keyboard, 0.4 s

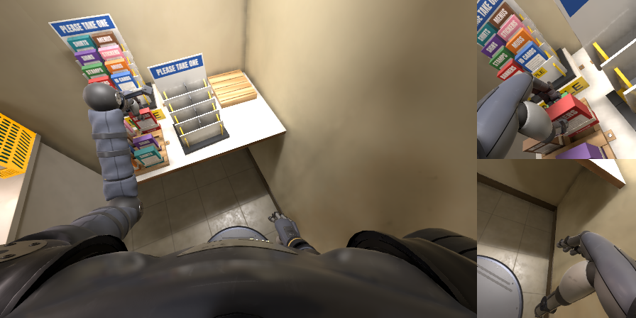R 141 685 59, -11 99 -6, -9 5 99, 96, tips 15 -12 123, 21 106 124, 4 106 125, -13 107 122, -28 104 102. L -380 449 460, -6 99 13, 39 14 -91, 20, tips 15 -28 124, 24 -63 125, 6 -63 125, -10 -40 60, -21 -40 54. Base. Camera 1436, 0 87 50, 100 0 0

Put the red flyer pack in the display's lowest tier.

L> d48 r74 k1 q1 x15 ring 0 -1 -1 little 0 -1 -2
